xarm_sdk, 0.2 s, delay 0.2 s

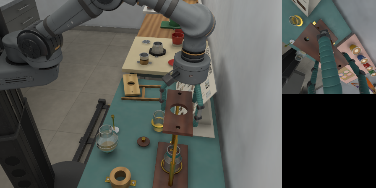R 566 -322 1054, -1 0 -100, 93 -36 -1, 121. Base. Camera 308 -861 1564, 16 78 -60, 98 -21 0
arm.set_servo_cartesian([565.7, -322.3, 1053.7, -179.5, 0.2, 68.8])
arm.set_gripper_position(803)
base.move(0.0, 0.0, 0.0)

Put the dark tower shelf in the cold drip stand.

arm.set_servo_cartesian([565.4, -321.4, 1030.3, -179.9, -0.4, 68.7])
arm.set_gripper_position(743)
base.move(-0.1, -0.2, 0.0)
